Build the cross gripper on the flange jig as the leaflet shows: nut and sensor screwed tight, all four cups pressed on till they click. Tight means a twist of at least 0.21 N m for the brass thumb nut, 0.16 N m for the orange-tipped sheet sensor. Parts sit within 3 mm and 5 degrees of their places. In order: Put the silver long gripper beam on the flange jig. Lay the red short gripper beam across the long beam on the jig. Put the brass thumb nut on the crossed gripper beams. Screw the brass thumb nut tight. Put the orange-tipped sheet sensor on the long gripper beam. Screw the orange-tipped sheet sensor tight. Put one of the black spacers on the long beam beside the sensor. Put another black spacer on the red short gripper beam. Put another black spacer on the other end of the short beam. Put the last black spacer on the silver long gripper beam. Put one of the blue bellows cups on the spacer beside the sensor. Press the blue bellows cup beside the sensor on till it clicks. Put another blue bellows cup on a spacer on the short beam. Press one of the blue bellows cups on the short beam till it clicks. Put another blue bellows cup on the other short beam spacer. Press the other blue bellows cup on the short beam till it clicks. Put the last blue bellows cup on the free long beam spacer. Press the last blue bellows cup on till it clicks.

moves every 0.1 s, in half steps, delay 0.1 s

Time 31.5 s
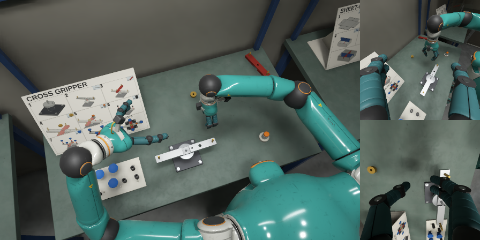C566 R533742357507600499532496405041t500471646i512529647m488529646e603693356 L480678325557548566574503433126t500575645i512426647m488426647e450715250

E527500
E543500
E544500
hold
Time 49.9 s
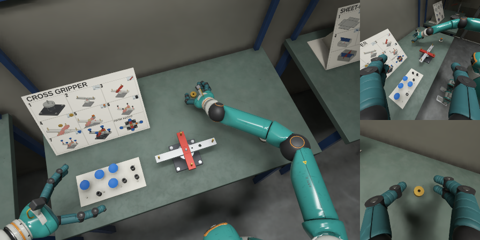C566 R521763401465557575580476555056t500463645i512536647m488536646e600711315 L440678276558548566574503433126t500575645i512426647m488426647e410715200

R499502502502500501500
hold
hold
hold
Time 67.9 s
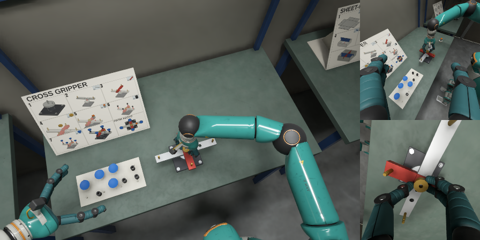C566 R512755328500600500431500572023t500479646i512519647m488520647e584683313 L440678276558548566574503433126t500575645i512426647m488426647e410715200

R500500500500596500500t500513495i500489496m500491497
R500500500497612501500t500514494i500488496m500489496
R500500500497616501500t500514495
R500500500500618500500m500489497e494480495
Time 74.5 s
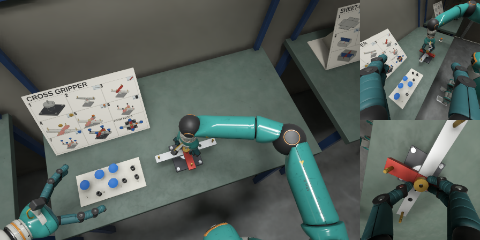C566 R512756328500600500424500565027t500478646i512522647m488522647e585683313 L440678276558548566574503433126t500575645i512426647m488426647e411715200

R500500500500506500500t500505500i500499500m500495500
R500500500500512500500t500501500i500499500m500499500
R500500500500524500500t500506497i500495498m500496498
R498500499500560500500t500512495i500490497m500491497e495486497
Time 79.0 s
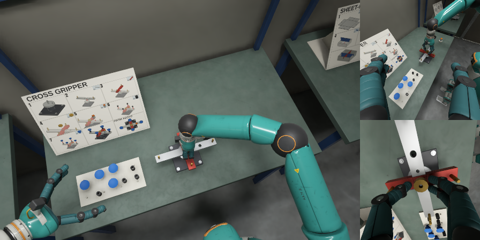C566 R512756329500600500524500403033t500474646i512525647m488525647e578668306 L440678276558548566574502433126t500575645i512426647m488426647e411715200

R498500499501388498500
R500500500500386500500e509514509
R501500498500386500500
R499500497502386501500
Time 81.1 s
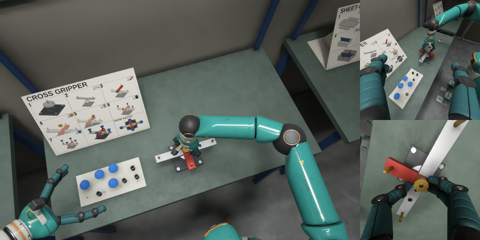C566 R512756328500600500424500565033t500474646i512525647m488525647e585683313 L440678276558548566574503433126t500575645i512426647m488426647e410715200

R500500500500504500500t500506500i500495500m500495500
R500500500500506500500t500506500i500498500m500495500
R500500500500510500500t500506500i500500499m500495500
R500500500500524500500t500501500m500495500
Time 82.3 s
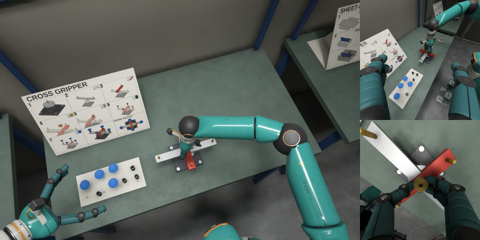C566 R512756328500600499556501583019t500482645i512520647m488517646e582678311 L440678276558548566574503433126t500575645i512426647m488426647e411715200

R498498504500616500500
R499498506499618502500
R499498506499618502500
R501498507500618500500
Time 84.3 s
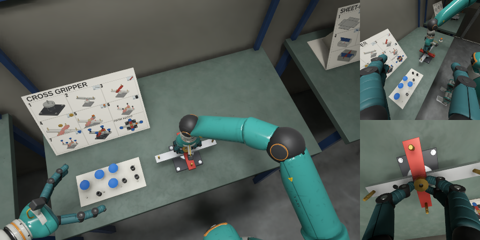C566 R513757329500600500401500486019t500482645i512520647m488517646e571659300 L440678276558548566574502433126t500575645i512426647m488426647e411715200

Rt500512495i500491497m500493497
R499498497500496500500t500504499i500497499m500498499
R499498497500490500500t500499500i500501500m500501500
R499498497500474500500t500498500i500502500m500502500
R499498497500452500500t500497500i500503500m500503500
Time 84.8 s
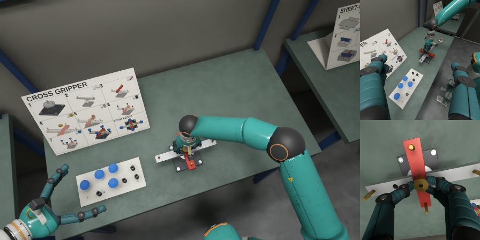C566 R513756329500600501402500480022t500480646i512521647m488518647e571660300 L440678276558548566574503433126t500575645i512426647m488426647e411715200

R500500500501422498500t500497500i500504500m500504500
R501500503501398498500t500495499i500503500m500506500e513516515
R499500502501388498500i500501500m500506500
R497500501501386498500m500503500
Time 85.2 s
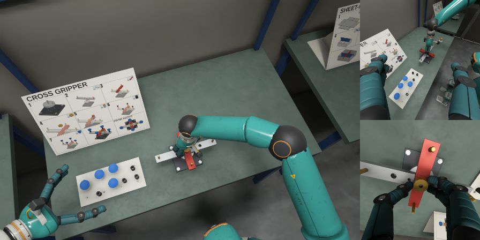C566 R513756329500600500426500433029t500477646i512525647m488522647e573662302 L440678276558548566574502433126t500575645i512426647m488426647e410715200

R497500501500386500500t500499500
R500500500502384501500
R500500500503384499500
R498500499501386498500
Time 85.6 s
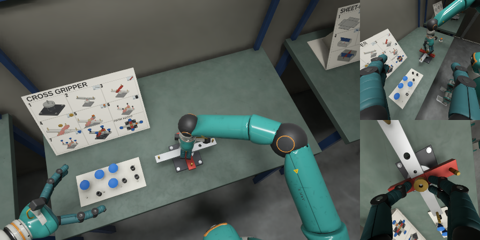C566 R512756329500600500515500401034t500474645i512525647m488525647e578668307 L440678276558548566574503433126t500575645i512426647m488426647e410715200

R498500499501386498500
R500500500502386501500e508514506
R501502498502386501500
R499500497503386499500
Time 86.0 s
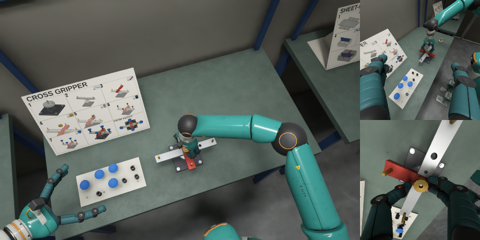C566 R512756329500600500579500438034t500474645i512525647m488525647e579671308 L440678276558548566574502433126t500575645i512426647m488426647e410715200

R500504496501386498500
R499498497501386498500
R500500500501384498500
R501500498500384500500
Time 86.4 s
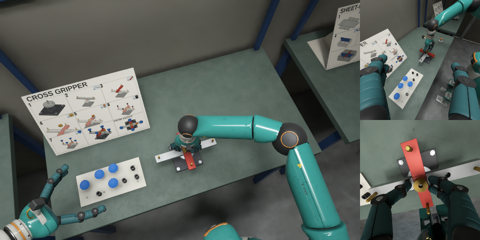C566 R512756328500600500598500520034t500474645i512525647m488525647e581676310 L440678276558548566574502433126t500575645i512426647m488426647e411715200

R503500499500386500500e508510506
R503500499502386501500
R500500500503386499500
R502498501501386498500
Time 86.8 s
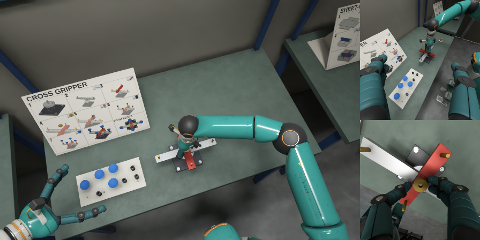C566 R512756328500600500537500593034t500474645i512525647m488525647e583680312 L440678276558548566574502433126t500575645i512426647m488426647e410715200

R501500498501384498500
R502502501500386500500
R502500501500386500500e504508502
R502500501501392498500
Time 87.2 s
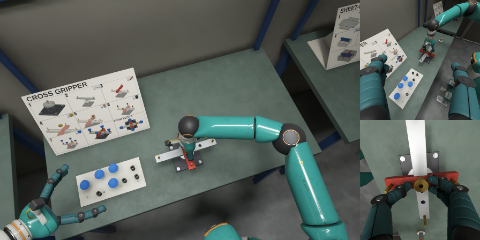C566 R512756328500600500463500593034t500474645i512525647m488525647e584682313 L440678276558548566574503433126t500575645i512426647m488426647e410715200

R500500500500434500500
R500502500500478500500
hold
hold
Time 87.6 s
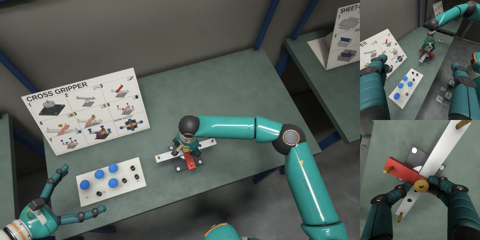C566 R512756328500600500421500562034t500474645i512525647m488525647e584683313 L440678276558548566574502433126t500575645i512426647m488426647e410715200

Rt500504500i500495500m500496500
R500500500500502500500m500495500
R500500500500504500500t500504500i500495500m500495500
R500500500500506500500t500504500i500495500m500495500
R500500500500512500500t500504500i500499500m500495500
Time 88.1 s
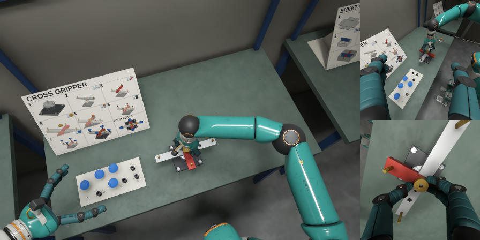C566 R512756328500600500423500563026t500478645i512521647m488521647e584683313 L440678276558548566574502433126t500575645i512426647m488426647e410715200

R500500500500524500500t500504500m500495500
R500500500500558500500t500504499i500495499m500496499
R498500499499592502500t500514494i500486495m500489495
R498500499499608502500t500519492i500482494m500485494e496486496
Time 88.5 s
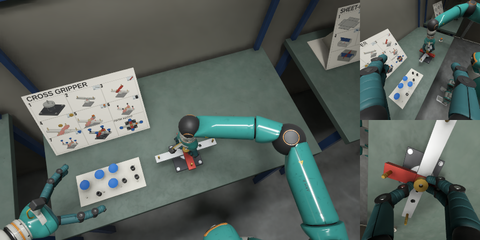C566 R512756328500600500440500580023t500480646i512520647m488519647e584683313 L440678276558548566574503433126t500575645i512426647m488426647e410715200

R498500499497612501500i500484494
R498500499500612500500t500520491i500482493m500485494
R498498499500612500500t500523489i500481492m500483493
R497498501499612502500t500525487i500479491m500481492e494482495
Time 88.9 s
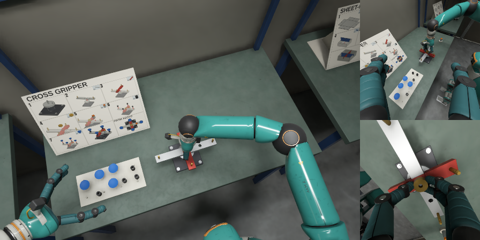C566 R512756328500600500529500596020t500481645i512518647m488517646e583680311 L440678276558548566574503433126t500575645i512426647m488426647e411715200

R497498501499612502500
R499498502499612502500
R498498504499612502500
R498498504497612501500e490480493
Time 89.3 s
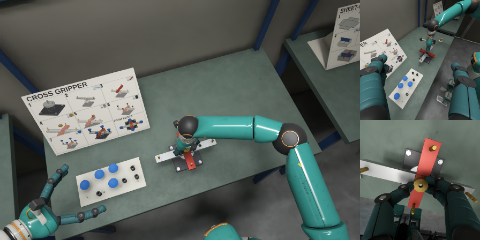C566 R512757328500600500591500541019t500481645i512518646m488516646e582676310 L440678276558548566574503433126t500575645i512426647m488426647e411715200

R500498504497614501500
R500498504500612500500
R501498503500612500500
R503496504499612502500
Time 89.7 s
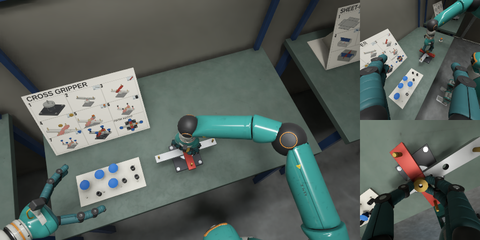C566 R512757328500600500591500459019t500481645i512518646m488516646e579672309 L440678276558548566574503433126t500575645i512426647m488426647e411715200

R503496504499612502500
R503498504500612500500
R503496504500612500500e487474487
R504496502499612502500
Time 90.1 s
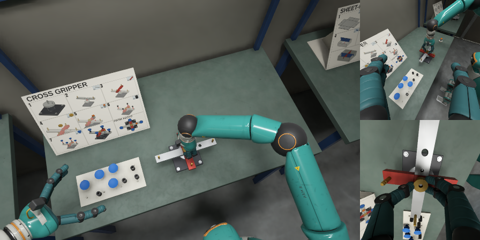C566 R512757329500600500539500408019t500481645i512518646m488516646e578670307 L440678276558548566574503433126t500575645i512426647m488426647e411715200

R504496502499612502500
R504496502500612500500
R504496500500612500500
R503496499499612502500
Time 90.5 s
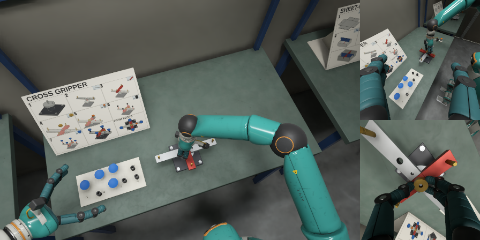C566 R512757329500600500447500415019t500482644i512518646m488517646e574664304 L440678276558548566574503433126t500575645i512426647m488426647e410715200

R503496499497604501500
R503496499498566499500e486482484
hold
hold
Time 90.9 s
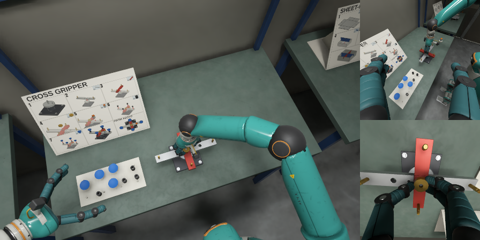C566 R513757329500600500408500460019t500482644i512518646m488518646e572661301 L440678276558548566574502433126t500575645i512426647m488426647e410715200

R500496500
Rt500519492i500484494m500484494
R500496500502500501500t500507498i500494499m500494499
R500496500502494501500t500499500i500501500m500501500
R500496500500476500500t500498500i500502500m500502500
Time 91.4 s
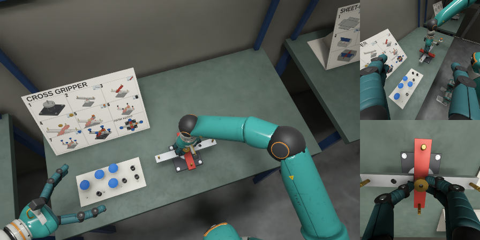C566 R513757329500600500408500460020t500481645i512518647m488518647e572661301 L440678276558548566574503433126t500575645i512426647m488426647e410715200

R500498500501454498500t500497499i500503499m500503499
R500500500501432498500t500497499i500503499m500504499
R500502500501416498500
R499502502500408500500t500499500i500503500m500503500
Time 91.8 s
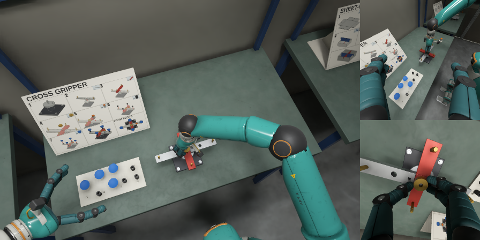C566 R512756329500600500433500426028t500477644i512522646m488521646e574663303 L440678276558548566574502433126t500575645i512426647m488426647e410715200

R500500500500406500500t500499501
R498500499503406499500t500499501
R498500499503406499500t500498501m500501500
R498500499501406498500
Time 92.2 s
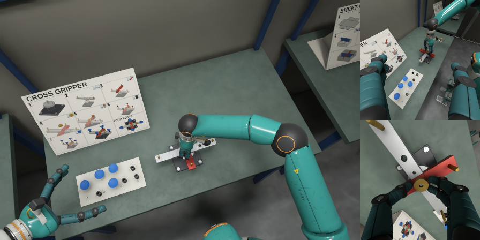C566 R512756329500600500489500401031t500476645i512524646m488523646e577666306 L440678276558548566574502433126t500575645i512426647m488426647e410715200

R500500500500412500500
R500500500500444500500
R500500500
hold
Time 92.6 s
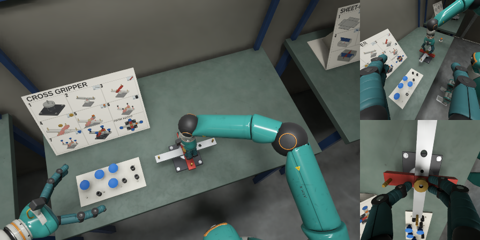C566 R512756329500600500548500412033t500475645i512525646m488524646e579670308 L440678276558548566574502433126t500575645i512426647m488426647e410715200

hold
Rt500505500i500495500m500496500
R500500500500502500500
R500500500500504500500t500505500
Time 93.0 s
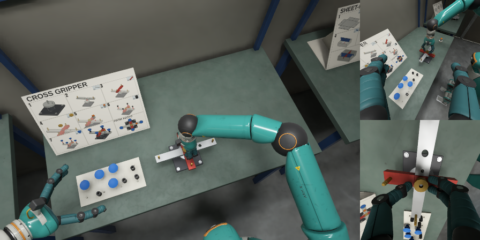C566 R512756329500600500547500412029t500477645i512523646m488523646e579670308 L440678276558548566574502433126t500575645i512426647m488426647e410715200

R500500500500506500500t500505500i500495500m500496500
R500500500500512500500t500501500i500495500m500496500
R500500500500522500500i500501500m500499500
R500500500500550500500t500510496i500493498m500493498
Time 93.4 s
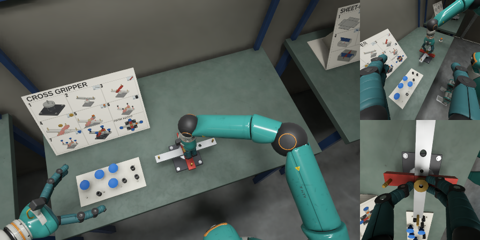C566 R512756329500600500538500408024t500479646i512519647m488520647e578670308 L440678276558548566574503433126t500575645i512426647m488426647e410715200

R500500500499578502500t500521491i500486495m500486495e490480488
R500498500499592502500t500528486i500480491m500479491
R500498500500592500500t500525487i500481492m500479491
R498498499499578502500t500525487m500478491
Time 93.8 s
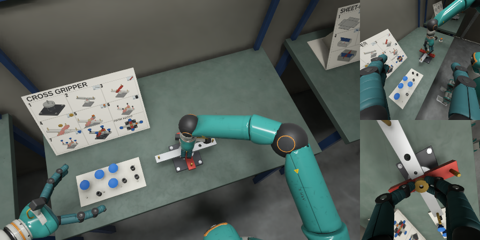C566 R513757329500600500484500401018t500483644i512516646m488519646e577667306 L440678276558548566574503433126t500575645i512426647m488426647e410715200

R497496501499560502500t500525488
R496496500500536500500
hold
hold
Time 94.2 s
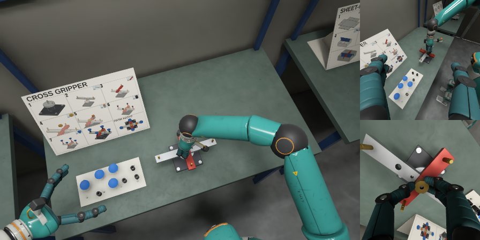C566 R513757329501600500450501413018t500483645i512515645m488520646e575664304 L440678276558548566574503433126t500575645i512426647m488426647e411715200

hold
R495498502499524502500
R495496502499548502500
R492496503501556503500i500486494m500476490
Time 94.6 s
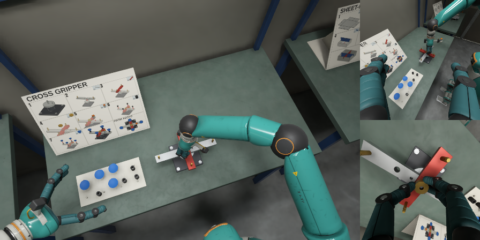C566 R514757328501600499436500423016t500484644i512512645m488521646e575663304 L441678276558548566574503433126t500575645i512426647m488426647e411715200

R490496506501552503500
R491496509501534503500i500491496m500474489
hold
hold
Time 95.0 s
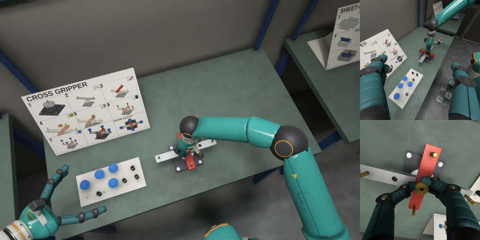C566 R514757327501600499419500441014t500484644i512509644m488521646e574662303 L441678275558548566574503433126t500575645i512426647m488426647e411715200

Rt500519492i500495498m500479493
Rt500506498i500498499m500493498
Rt500499500i500501500m500501500
R490496511t500498500i500502500m500502500
Rt500497500i500504500m500503500
Rt500496500i500505500m500504500
Rt500491500i500516501m500508500
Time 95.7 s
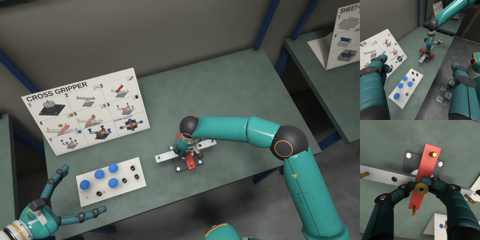C566 R514757327501600499419500442019t500481645i512510644m488524647e574662303 L441678275558548566574503433126t500575645i512426647m488426647e411715200

Ri500520502m500508500
Ri500523502m500508500
Ri500513501m500501500
Rt500499501i500502501m500496500
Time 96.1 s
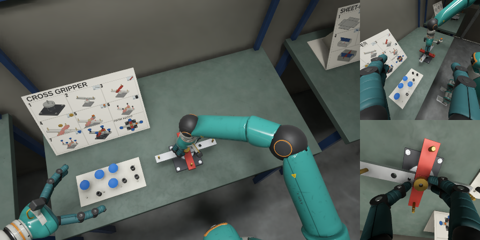C566 R512756329500600500419500442041t500472645i512530646m488532647e573662303 L440678276558548566574502433126t500575645i512426647m488426647e410715200

Ri500496501
hold
hold
hold
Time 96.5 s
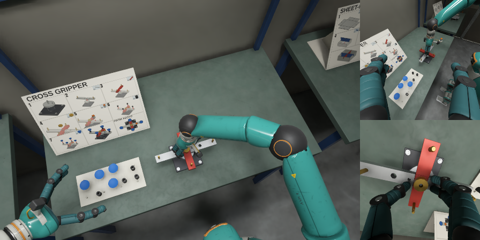C566 R513756329500600500419500442040t500472646i512529647m488528647e573662303 L440678276558548566574503433126t500575645i512426647m488426647e411715200

E498500
E483500
E460500
E442500
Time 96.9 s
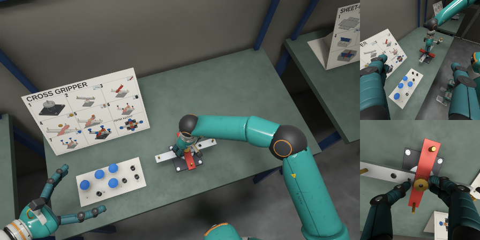C566 R513756329500600500419500442039t500472646i512527647m488527647e573662303 L440678276558548566574503433126t500575645i512426647m488426647e411715200

E444500
hold
hold
hold
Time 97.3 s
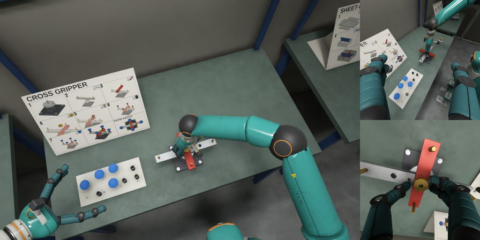C566 R513756329500600500419500442039t500472646i512527647m488527647e573662303 L440678276558548566574503433126t500575645i512426647m488426647e411715200

hold
hold
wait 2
R500478500t500496500i500504500m500504500
R504458501500496500500
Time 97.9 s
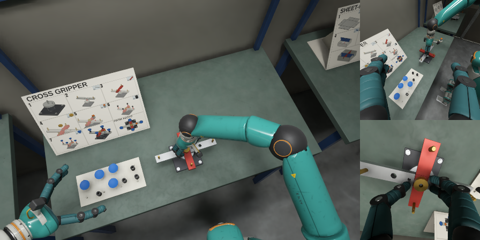C566 R513755329500600500419500442040t500471646i512528647m488528647e574661302 L440678276558548566574502433126t500575645i512426647m488426647e410715200

R525454505500480500500i500503500m500503500
R551466509500460498500
R574482517500442498500
R592496521500428500500
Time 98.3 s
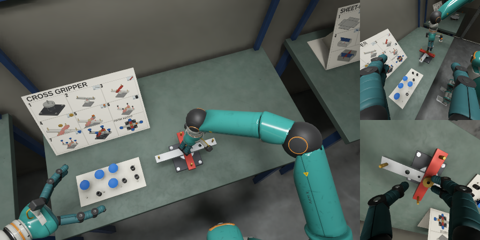C566 R520747330500600500433500426046t500468646i512531647m488531647e581657303 L440678276558548566574503433126t500575645i512426647m488426647e411715200

R600504523500422500500
R600504523502420498500e590502510
R598504522502420498500e587504504
R596506520500422498500
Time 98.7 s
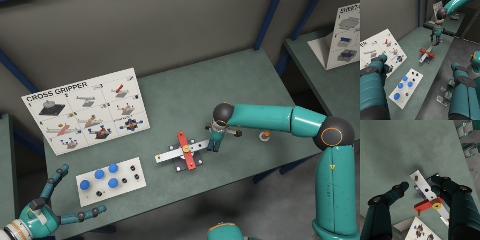C566 R544748336500600500494500400046t500468646i512531647m488531647e606657306 L440678276558548566574502433126t500575645i512426647m488426647e411715200

R598510522500422498500
R598518522500420498500
R598522522500420498500
R596524522500420498500
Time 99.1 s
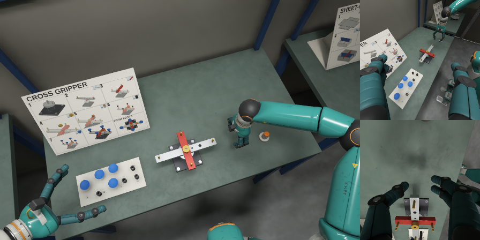C566 R566751341500600500551500414046t500468646i512531647m488531647e625662305 L440678276558548566574502433126t500575645i512426647m488426647e411715200

R596524520500420498500e569520484
R596522520500420498500
R592522521502424498500
R584520519502430500500
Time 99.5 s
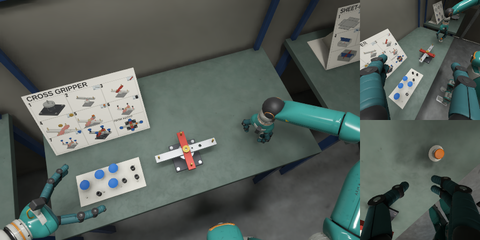C566 R586756345500600500591500458046t500468646i512531647m488531647e640668301 L440678276558548566574502433126t500575645i512426647m488426647e410715200

R566516516500444500500
R545510509500462498500
R522506504500480498500
R506502501
